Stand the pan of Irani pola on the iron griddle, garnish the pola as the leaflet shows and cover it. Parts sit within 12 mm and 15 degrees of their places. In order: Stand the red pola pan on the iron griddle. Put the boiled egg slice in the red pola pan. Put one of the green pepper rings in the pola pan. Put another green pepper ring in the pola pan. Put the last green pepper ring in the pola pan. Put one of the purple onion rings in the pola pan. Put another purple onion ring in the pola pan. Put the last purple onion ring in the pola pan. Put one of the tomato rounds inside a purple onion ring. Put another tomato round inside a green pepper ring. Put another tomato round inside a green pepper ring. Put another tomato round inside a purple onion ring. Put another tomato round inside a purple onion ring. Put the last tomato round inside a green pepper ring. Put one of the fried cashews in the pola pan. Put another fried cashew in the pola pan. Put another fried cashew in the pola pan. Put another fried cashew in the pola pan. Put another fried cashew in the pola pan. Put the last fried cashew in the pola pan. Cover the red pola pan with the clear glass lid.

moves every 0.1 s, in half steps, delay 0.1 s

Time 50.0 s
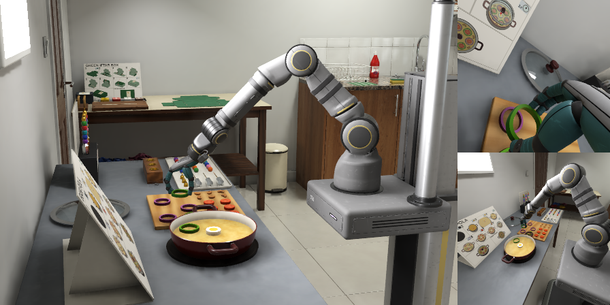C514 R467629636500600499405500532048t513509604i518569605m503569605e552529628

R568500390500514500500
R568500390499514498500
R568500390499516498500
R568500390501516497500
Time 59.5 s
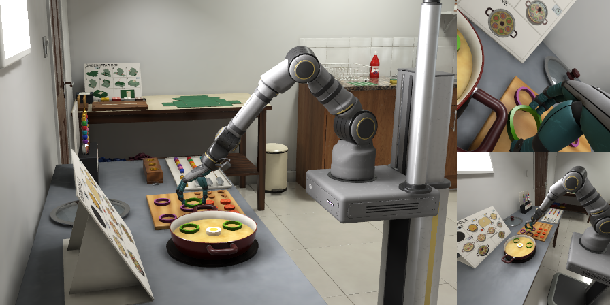C514 R474634645500600500400500493048t512509605i517569605m503569605e556531640

R534472391500492500500
R536490385499492498500
R537498382499492498500
R537500382499494498500
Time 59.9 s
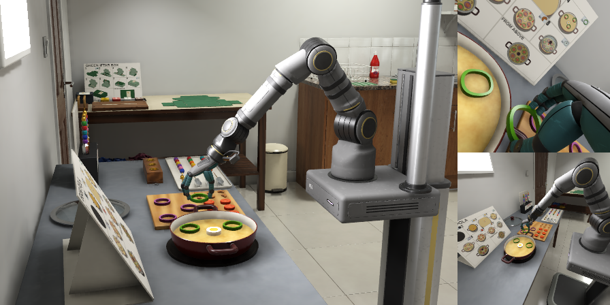C514 R480629625500600500401500488048t513509605i518569605m503569605e564529630

R537500382500494500500
R537500382500492500500
R536504381500492500500
R535512383500492500500
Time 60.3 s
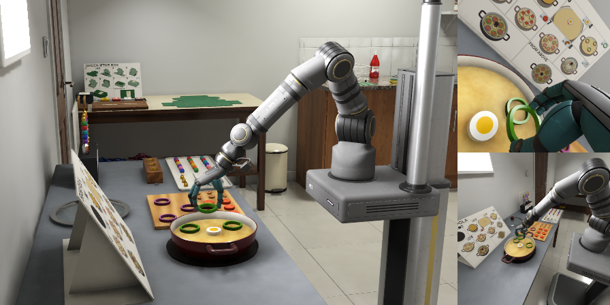C514 R486629603500600500401500484048t513509605i518569605m503569605e573534615

R531534397500494500500
R525554419500494500500
R516564452
R506560478
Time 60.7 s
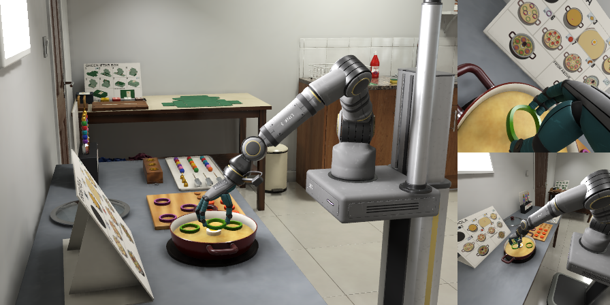C514 R492636585501600500402501480048t513509605i518569605m503569605e578542605

R501540497
hold
hold
hold
